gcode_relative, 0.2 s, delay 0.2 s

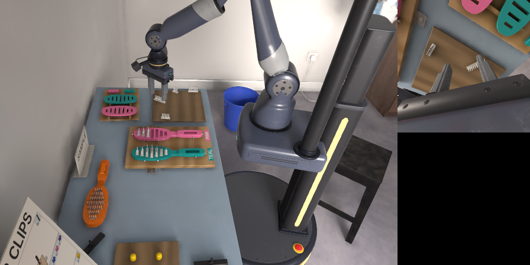R 493 22 67, 0 0 -100, 88 -47 0, 51. Base. Camera 237 1003 717, 7 -77 -63, -99 -15 8

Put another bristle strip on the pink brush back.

G91 G1 X1.1 Y-7.4 Z-7.9 A0.0 B-0.1 C2.2 S50.9
